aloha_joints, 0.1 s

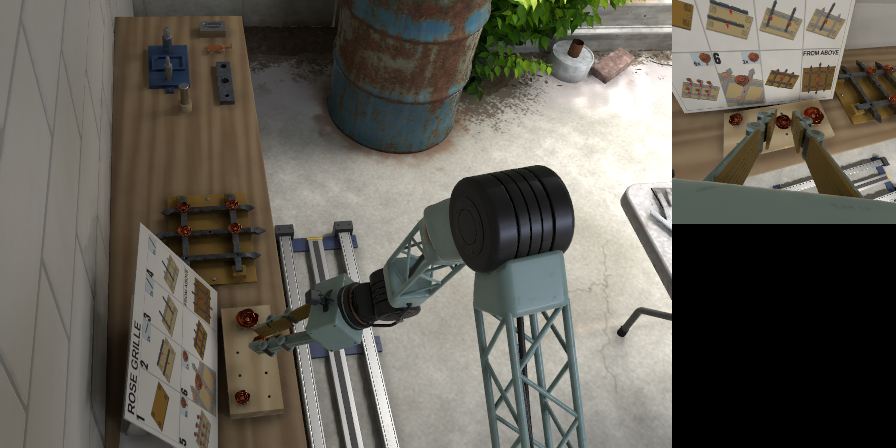R joints -8 41 121 97 39 27, 744 316 840, 22 66 -72, 94 -33 -2, 29. Torso joints 31. Base. Camera -32 452 2185, 61 -20 -77, -17 -98 11
[-0.143, 0.720, 2.115, 1.695, 0.679, 0.471, 0.17, 0.031, 0.000, 0.000, 0.000]

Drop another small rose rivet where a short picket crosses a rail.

[-0.139, 0.758, 2.000, 1.640, 0.672, 0.559, 0.00, 0.031, 0.000, 0.000, 0.000]
